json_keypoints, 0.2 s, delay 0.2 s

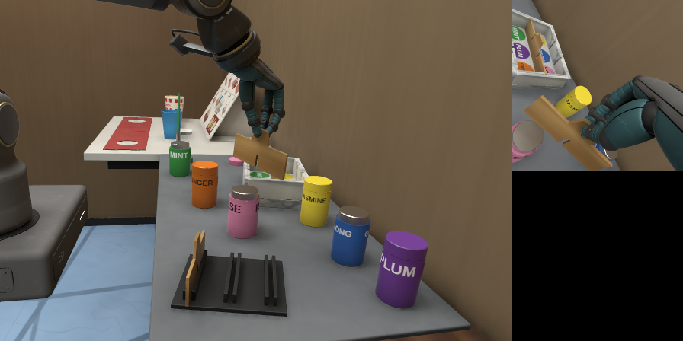R 478 -63 191, 8 4 -100, 90 43 9, 0, tips 13 34 104, 18 44 105, 5 45 105. Base. Camera 333 -606 293, 24 93 -29, 97 -23 7
{"arm": {"points": [468.3, -67.9, 310.4, 468.8, -67.6, 189.9, 486.8, -59.0, 191.7], "thumb": [13.4, 34.1, 103.8], "index": [18.4, 44.2, 105.4], "middle": [5.0, 44.9, 105.3]}, "base": [0.0, 0.0, 0.000]}

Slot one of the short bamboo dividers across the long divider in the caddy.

{"arm": {"points": [507.7, 7.8, 313.1, 507.9, 8.9, 192.7, 521.9, 23.0, 194.5], "thumb": [17.4, 60.1, 89.8], "index": [15.9, 25.7, 95.6], "middle": [4.0, 32.9, 99.3]}, "base": [0.0, -0.2, 0.000]}
